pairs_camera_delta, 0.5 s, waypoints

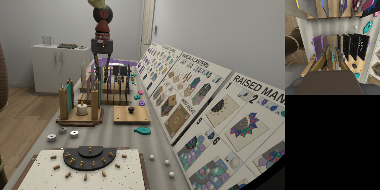R -191 -79 866, -9 94 34, 99 4 15, 16. Base. Camera 359, 9 -94 -34

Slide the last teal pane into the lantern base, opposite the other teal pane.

position x=+0 y=+0 z=+0 grip=-16 | base forward=+0 left=+0 turn_left=+0.0
